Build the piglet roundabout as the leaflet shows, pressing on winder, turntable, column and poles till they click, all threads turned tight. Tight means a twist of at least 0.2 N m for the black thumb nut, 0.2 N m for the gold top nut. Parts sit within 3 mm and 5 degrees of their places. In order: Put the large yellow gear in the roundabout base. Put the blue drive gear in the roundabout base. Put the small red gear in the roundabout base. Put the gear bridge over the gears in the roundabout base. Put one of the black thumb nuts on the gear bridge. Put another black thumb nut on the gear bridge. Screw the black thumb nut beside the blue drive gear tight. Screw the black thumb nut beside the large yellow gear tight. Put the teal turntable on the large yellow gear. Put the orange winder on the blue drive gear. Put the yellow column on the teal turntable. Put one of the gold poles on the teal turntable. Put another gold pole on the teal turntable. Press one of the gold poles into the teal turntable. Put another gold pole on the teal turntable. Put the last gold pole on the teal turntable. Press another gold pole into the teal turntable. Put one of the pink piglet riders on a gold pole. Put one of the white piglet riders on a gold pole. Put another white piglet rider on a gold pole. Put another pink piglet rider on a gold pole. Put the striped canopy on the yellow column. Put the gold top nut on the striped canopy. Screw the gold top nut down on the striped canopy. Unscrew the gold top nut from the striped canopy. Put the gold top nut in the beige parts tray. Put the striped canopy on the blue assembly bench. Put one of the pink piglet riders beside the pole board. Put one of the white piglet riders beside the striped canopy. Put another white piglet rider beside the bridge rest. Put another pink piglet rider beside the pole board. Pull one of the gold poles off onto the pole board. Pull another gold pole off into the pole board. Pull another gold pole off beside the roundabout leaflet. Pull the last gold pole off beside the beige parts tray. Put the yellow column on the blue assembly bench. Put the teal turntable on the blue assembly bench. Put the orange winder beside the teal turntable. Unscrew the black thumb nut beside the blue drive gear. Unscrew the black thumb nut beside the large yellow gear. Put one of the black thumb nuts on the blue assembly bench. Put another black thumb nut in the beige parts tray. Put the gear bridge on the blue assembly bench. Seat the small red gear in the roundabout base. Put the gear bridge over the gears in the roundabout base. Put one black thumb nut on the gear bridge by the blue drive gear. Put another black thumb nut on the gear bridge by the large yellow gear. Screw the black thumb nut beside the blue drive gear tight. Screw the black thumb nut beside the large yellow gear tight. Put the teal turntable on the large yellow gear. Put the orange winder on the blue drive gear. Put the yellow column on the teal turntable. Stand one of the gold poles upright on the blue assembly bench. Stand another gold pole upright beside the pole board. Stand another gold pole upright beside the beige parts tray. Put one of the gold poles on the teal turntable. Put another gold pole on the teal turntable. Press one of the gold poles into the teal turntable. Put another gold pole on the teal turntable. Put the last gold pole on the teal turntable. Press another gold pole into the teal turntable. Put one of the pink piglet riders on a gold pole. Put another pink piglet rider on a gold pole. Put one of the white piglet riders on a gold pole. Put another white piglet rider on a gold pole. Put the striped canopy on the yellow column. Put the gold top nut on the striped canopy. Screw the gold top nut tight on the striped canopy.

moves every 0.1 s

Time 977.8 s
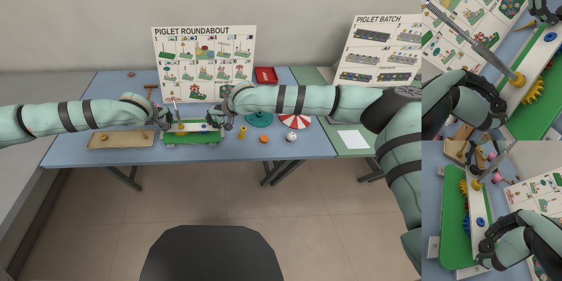C557 R504615343502600500418501558029t513519605i520561605m505562606e586552297 L457615341501600499490499400028t512481604i520441605m506439605e389553285 E501546

R501498501499452501500t500498500i500499500m500500499 L500498499500451501500t500501500i500499500
R500498499499453501500m500499500 L501499498500452502500m499500500
R500498498500470502500t500499500i500501500 L501498499501470502500m500500501
R500498498500489502500 Lt500501500i500499500
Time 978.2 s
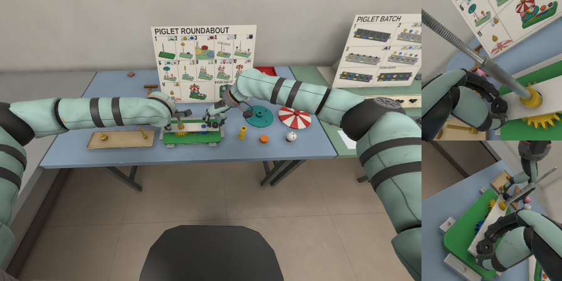C557 R504615343500600500400500500030t512518605i520560605m505561605e581559298 L457615341501600500550500414029t512481604i520440605m505439605e400555293 E501546

L500498498500498501500
hold
hold
hold
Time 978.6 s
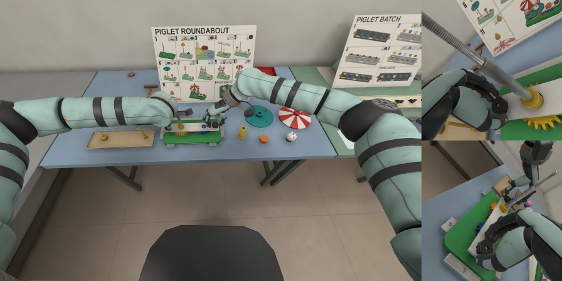C557 R504615343499600500400499498031t512518604i520561605m505561605e581560298 L457615342500600500552500415030t512482604i520439605m506439606e401555294 E501546

hold
R500499499 L500499499
R500500500500500499500 L500500499
hold
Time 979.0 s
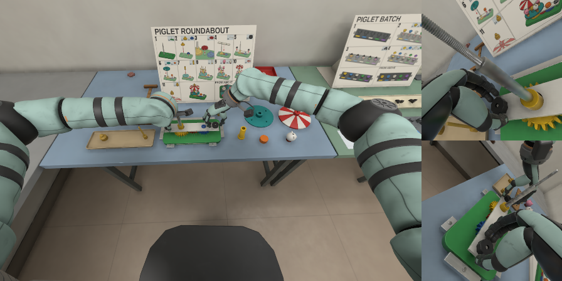C557 R504615343500600500400500498031t512518605i520561605m505561605e581560298 L457615342500600500552500415030t512482604i520439605m506439606e401555293 E501546

hold
hold
R501498499t500505500i500495500m500495500 Lt500495500i500505500m500506500
R501497499
Rt500505500i500495500m500495500 Li500505500
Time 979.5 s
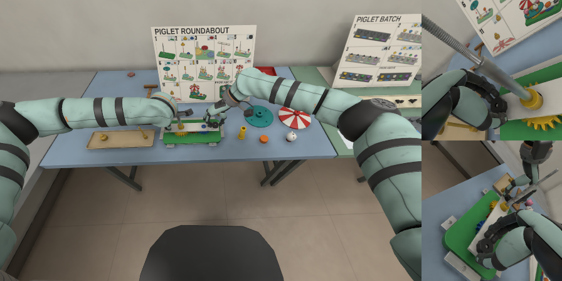C557 R504615343500600500400500498024t513521605i520558605m505558605e580560298 L457615342500600500552500415024t512479604i520442605m506443606e401555293 E501546

R501499499501504500500t500502500i500499500m500499500 L500499499499503500500t501500500i499500500m500502499
R501499499501523500500t501507498i499498499m500497498 L500499498499518500500t501496499i499502499m500504498
R501499499500543499500t501512497i499495499m500495498 L500499498500534500500t501490498i499504499m500506498
R500498498500548500500t501513496i499493498m500494497 L500498499501539500500t500487496i499507498m499507497
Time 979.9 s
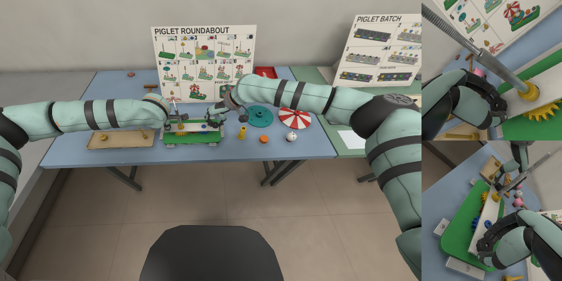C557 R504616344502600500405502532021t512523604i520557605m505556605e585554297 L457616341500600499527499404021t513478604i520443605m506444605e396556289 E501546

R500498497500546501500i499492498m500494498e502483501 L500498499500538500500t500488497
R500498497500548501500t502512497e496501502 L500498499500539499500m500507498
R500498498501552500500t504512497 L500498499500542499500i500507498
R500497499501554500500t504511497m500493498 L500498498500543500500t499488497
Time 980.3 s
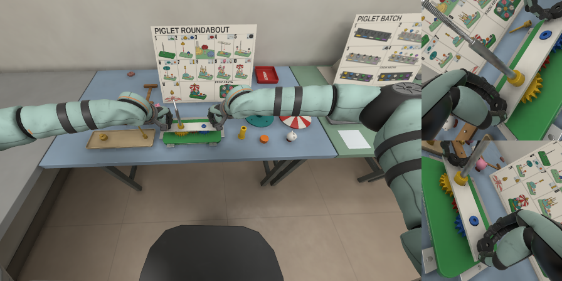C557 R504615343500600499452501588020t511524604i520556605m505556605e583551298 L457615341499600499467499405020t513477604i520444605m505444605e387553282 E501546

R500497499501554500500 L500498498500544499500
R500497499501540499500 L500498498499544499500
R499497498501518499500 L500498499500543499500
L501498499500532499500
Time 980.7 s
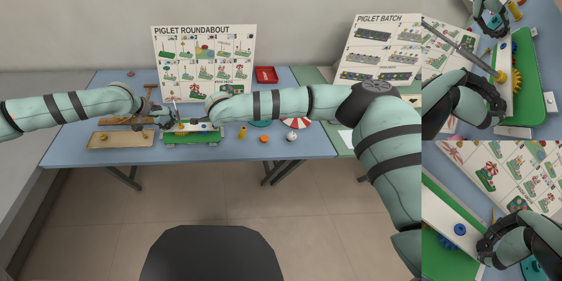C557 R504615343499600500507500600020t512523604i520556605m505555605e574551301 L457615341499600500416499446020t512477604i521444605m506444606e386551281 E501546

L502498499500514499500
hold
hold
R500497499500497499500t503509498i499495499m500496499 L501498498500497500500t501491497i499503499m500505498
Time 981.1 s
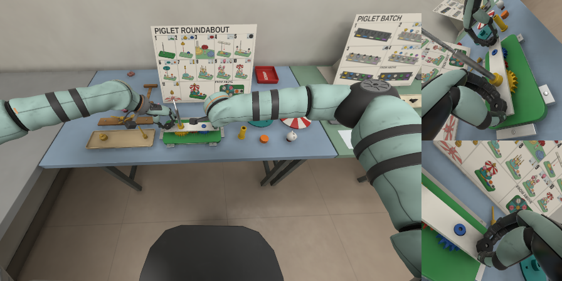C557 R504615343500600500507500600020t512523604i520556605m505555605e573551301 L457615341500600500410500456020t512477604i520445605m506444606e386552282 E501546

R500497499500491499500t501503500i500499500m500499500 L500498498500492500500t500497500i500501500m500502500
R500498498500477500500t500499500i500501500m500501500 L500498498500477501500t500501500i500499500m500499500
R500498498500462500500t500499500i500501500m500502500 L500499498500462501500t500502500i500499500m500499500
R501498498500454500500t500498500i500502500m500502500 L501499498500454500500t501502500i500498500m500499500
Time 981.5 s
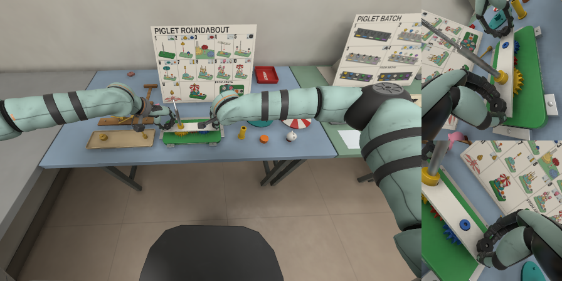C557 R504615343501600500473500596023t512522604i520558605m505557605e580552299 L457615341499600499429499429023t511478604i521444605m506442606e385549281 E501546

R501499498499451501500t500497500i500502500m500502500 L500498499501451500500t500503500i500497500m500499499
R501499499499451501500i500503500m500502500 L500498500501451500500t500503500i500496500m500498499
R502498500500453501500m500502499 L500498500501452500500
R501498501500453501500i500501500 L501498500501452501500t500502500i500499500
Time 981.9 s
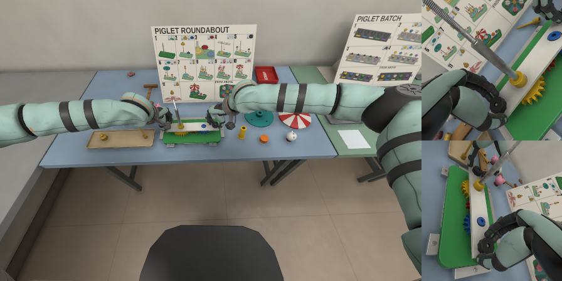C557 R504615343501600500416501554028t512519604i520561605m505560605e586551297 L457615341501600499495499400029t512481604i521440605m506439605e390553285 E501546

R501498501500451501500t500499500 L501498499501450501500e534503526
R500498499500457501500 L501497499501457501500t501501500
R500498498500476502500t501499500 L501497500501477502500
L500498499500493502500t501500500i499500500m499500500
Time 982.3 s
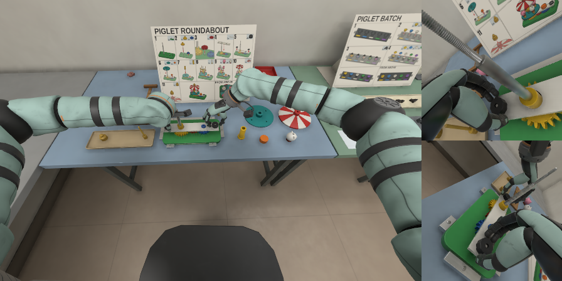C557 R504615343499600500400499499030t512519604i520561605m505561605e581559298 L457615341501600500550499413030t512482604i521440605m506439605e400553293 E501546

R500498498500499500500
Rt500499500
Li500499500
R500499499t500504500i500495500m500497501 Lt500496500i500503500m500505500
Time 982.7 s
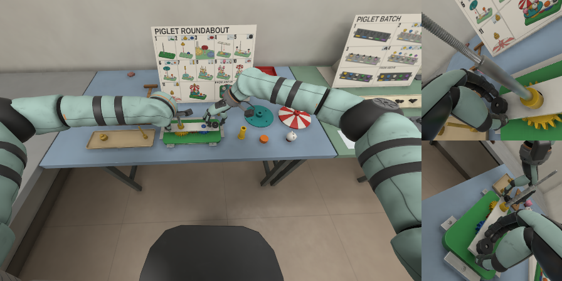C557 R504615343499600500400499498030t512518604i520561605m505561605e581559298 L457615341500600500551500414030t513482604i520439605m505439605e401553294 E501546

R500499499500500499500t500505500i500494500m500496501 Lt500495500i500504500
R499499499i500494500m500496500 Lm500505500
R499499499500500499500t500504500m500495500 L501498498501500499500t500496500i500504500m500504500
R500499499500509499500t500503499m500499499 L501499498501508499500t500499500i500499500m500501500
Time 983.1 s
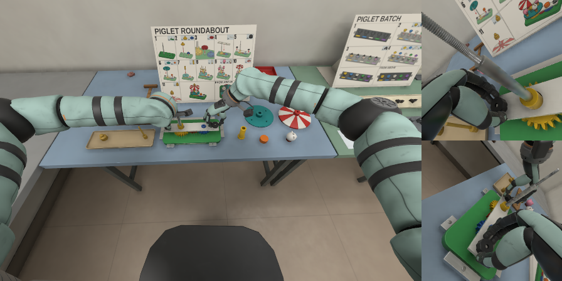C557 R504615343501600500400501500022t513521605i520555606m505556605e580559298 L457615341501600500550500413022t513478604i520443605m505443606e401553293 E501546

R501499499500531499500t501507498i499497499m500498499 L500499499500529500500t501495499i500502500m500503499
R501499499500546499500t501510497i499496498m500497498 L500499499499546500500t501490497i499504499m500506497
R500498498500547500500t502510497i499495498 L500499499500549500500t501488497i499506499m500507497
R500498498500546501500t502511497i499494498m500496498e499488501 L500499499501547500500t500488497i499507498m500508497
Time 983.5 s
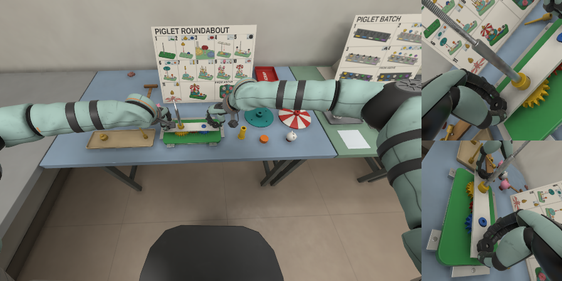C557 R504616344502600499420502560020t512523604i520556605m505556605e585549298 L457616342500600499488499401020t513476604i520443605m505444605e391554286 E501546

R500499498500547501500i499493498 L501499498500547499500
R500498499501549501500t503511497m500494498 L501499498499549499500
R500497499501549500500 L500498498500548499500
R500497499501547499500m500495499 L500498499500546499500
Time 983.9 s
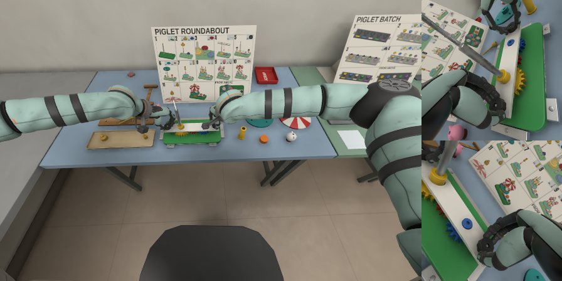C557 R504616343499600498481501598020t512523604i521555605m505556604e580550300 L457616341499600499425499434019t512476604i520444605m505444605e386549281 E501546

R500498499501538499500 L501498500500538499500e505513504
R500498499501521499500 L502498499501520499500
hold
R501497498 L501498498500501500500
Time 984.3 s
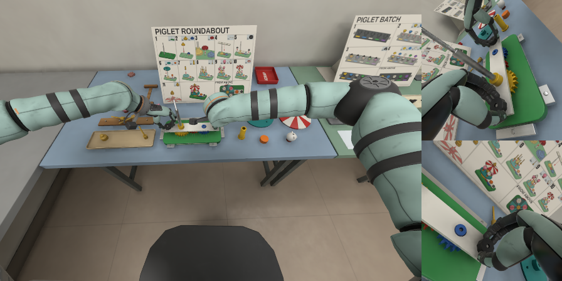C557 R504616344500600500508500600020t512523604i520555605m505556605e572550301 L457616342500600500410500456019t513477604i520445605m505445605e387552282 E501546

hold
Rt503508499i499495499m500497499
Rt502507499
hold
R501497498
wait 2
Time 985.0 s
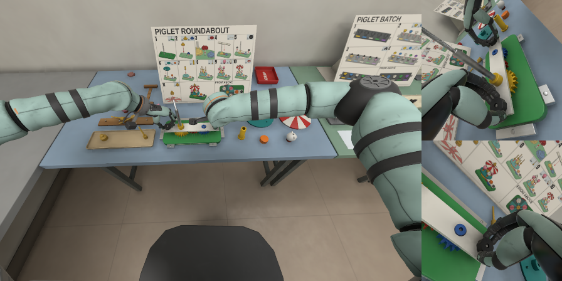C557 R504616343500600500507500600020t512523604i521556605m505556605e572550301 L457616341500600500410500456019t513476604i520444605m505445605e387552282 E501546

R501497498500497500500t502505499i499497499m500498499 L501498498500497500500t500493498i500503500m500504499
R500497498500492500500t500501500i500499500m500499500 L501498498500492500500t500499500i500501500m500501500
R500497498500477501500t500499500i500501500m500501500 L501498498500477501500t500501500i500499500m500499500
R501498498500462501500t500498500i500501500m500501500 L501499498500462501500t501502500i500499500m500499500e499496500
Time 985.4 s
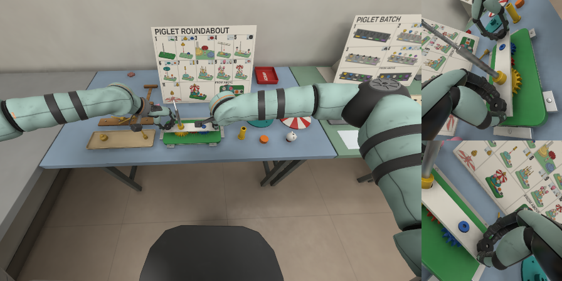C557 R504615343500600499482501598023t512522604i521557606m505558606e576550301 L457616341500600499424499435022t512478604i520443605m505443606e386550281 E501546

R501498498500453500500t500497500i500502500m500502500 L501499498500454501500t501502500i500498500m500498500e501511500
R501499498499449500500t500497500i500503500m500502500 L501498499501449500500t501503500i500497500m500498500
R501498499499450501500t500497500i500503500m500502500 L500497501502449500500i499497500m500498499
R501498500500453501500m500502499 L500498500502452500500t500502500i499499500
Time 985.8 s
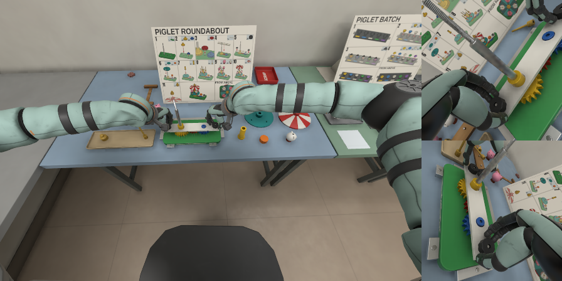C557 R504615343502600499420502560029t512519604i521560606m505561606e585549298 L457616342501600499488499401028t513480604i520440605m505440605e388555283 E501546

R501498501500453501500 L501498500501452501500t500502500
R501499500500451501500t500499500m501500500 L501498500500450501500
R500498499500458502500 L501498499501458501500i501499500
R500498498500478502500 L501497499501478502500m501500500
